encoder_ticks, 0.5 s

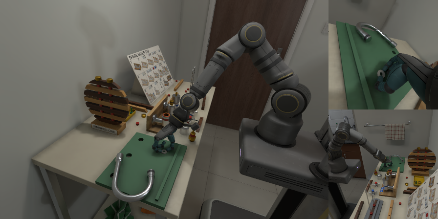R joints 24 42 43 119 18 0 -46, 454 194 12, -12 16 -98, 81 59 0, 9, tips 14 23 90, 15 53 91, 6 37 62. Torso joints 573. Base. Camera 303 693 493, 27 -83 -49, -94 -34 6
2322,2524,2538,3396,2251,2046,1524,9,14,23,90,15,53,91,6,37,62,573,0,0,2048

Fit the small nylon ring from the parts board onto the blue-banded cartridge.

2329,2486,2547,3403,2261,2071,1536,0,15,29,89,16,47,89,6,37,58,573,0,0,2048
